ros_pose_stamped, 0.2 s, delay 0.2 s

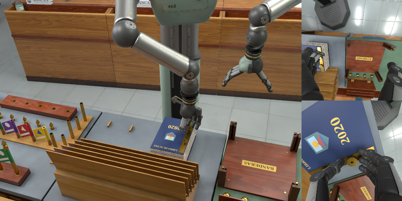R 450 -15 114, 1 0 -100, -74 67 -1, 34, tips 0 -27 145, 23 24 146, 0 25 147, -23 24 146. L 427 225 302, -2 -4 -100, 38 92 -4, 126, tips 0 93 134, 23 -90 136, 0 -91 136, -23 -91 135. Base. Camera 1560 -166 1165, -78 -1 -62, 4 100 -6
right_pose: {position: {x: 0.4503, y: -0.0145, z: 0.1145}, orientation: {x: -0.407, y: 0.913, z: -0.001, w: 0.005}}
right_gripper: {position: 0.0340}
right_thumb: {thumb_x: 0.0000, thumb_y: -0.0266, thumb_z: 0.1448}
right_index: {index_x: 0.0230, index_y: 0.0240, index_z: 0.1463}
right_middle: {middle_x: 0.0000, middle_y: 0.0251, middle_z: 0.1468}
right_ring: {ring_x: -0.0230, ring_y: 0.0242, ring_z: 0.1464}
left_pose: {position: {x: 0.4273, y: 0.2253, z: 0.3024}, orientation: {x: -0.194, y: -0.981, z: 0.020, w: 0.008}}
left_gripper: {position: 0.1261}
left_thumb: {thumb_x: 0.0000, thumb_y: 0.0926, thumb_z: 0.1342}
left_index: {index_x: 0.0230, index_y: -0.0904, index_z: 0.1359}
left_middle: {middle_x: 0.0000, middle_y: -0.0907, middle_z: 0.1358}
left_ring: {ring_x: -0.0230, ring_y: -0.0906, ring_z: 0.1355}
base: {forward: 0.0000, left: 0.0000, turn_left: 0.000}

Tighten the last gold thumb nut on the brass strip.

right_pose: {position: {x: 0.4508, y: -0.0129, z: 0.1143}, orientation: {x: -0.772, y: 0.636, z: -0.004, w: 0.004}}
right_thumb: {thumb_x: 0.0000, thumb_y: -0.0269, thumb_z: 0.1449}
right_index: {index_x: 0.0230, index_y: 0.0235, index_z: 0.1463}
right_middle: {middle_x: 0.0000, middle_y: 0.0255, middle_z: 0.1469}
right_ring: {ring_x: -0.0230, ring_y: 0.0239, ring_z: 0.1466}
left_pose: {position: {x: 0.4271, y: 0.2249, z: 0.3027}, orientation: {x: -0.194, y: -0.981, z: 0.019, w: 0.007}}
left_thumb: {thumb_x: 0.0000, thumb_y: 0.0927, thumb_z: 0.1343}
left_index: {index_x: 0.0230, index_y: -0.0903, index_z: 0.1359}
left_middle: {middle_x: 0.0000, middle_y: -0.0902, middle_z: 0.1364}
left_ring: {ring_x: -0.0230, ring_y: -0.0905, ring_z: 0.1356}
base: {forward: -0.0001, left: 0.0001, turn_left: 0.000}
